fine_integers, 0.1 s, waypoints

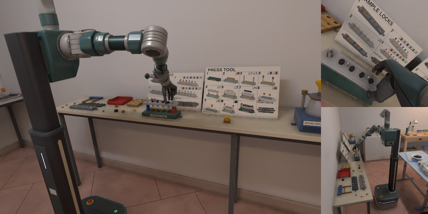R 463 -390 109, 2 1 -100, 100 -2 2, 55, tips 15 12 125, 24 82 125, 6 82 125, -10 40 66, -22 39 59. Base. Camera -623 -864 457, 85 42 -31, 42 -91 -8
46335,-38973,10877,22369,21977,279,5520,1527,1150,12459,2424,8180,12537,615,8162,12518,-995,4041,6568,-2158,3937,5937,0,0,0

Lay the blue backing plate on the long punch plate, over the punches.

46361,-38877,12321,22379,21972,281,5565,1539,1152,12468,2421,8200,12538,611,8169,12514,-999,4025,6525,-2133,3925,5899,3,-4,0
